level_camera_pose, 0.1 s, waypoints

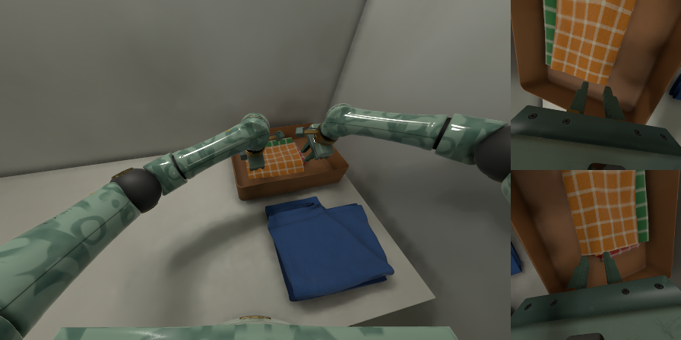R 193 451 473, -19 93 32, -20 -36 91, 27. L -6 453 431, -1 93 36, 20 36 -91, 28. Base. Head 0 49. Camera 553, 0 75 66, 100 0 0
R548613368481593532480464591027 L498613358499593536520536409028 B500500500 E500500

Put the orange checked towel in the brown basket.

R549606367482594531479466592033 L499606357499594534520533408033 E501500
